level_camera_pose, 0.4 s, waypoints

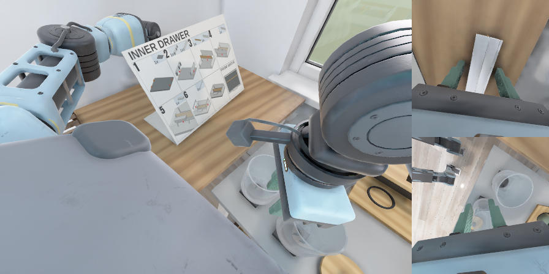R 119 274 88, 0 100 0, 15 0 99, 32. L -211 426 664, 1 100 0, -61 0 79, 62. Base. Head 41 52. Camera 443, 0 78 62, 100 0 0
R530568272500600500515500599032 L447607416501600500439500579062 B500500500 E500500

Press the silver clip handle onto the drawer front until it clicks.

L447606416501600500439500579024
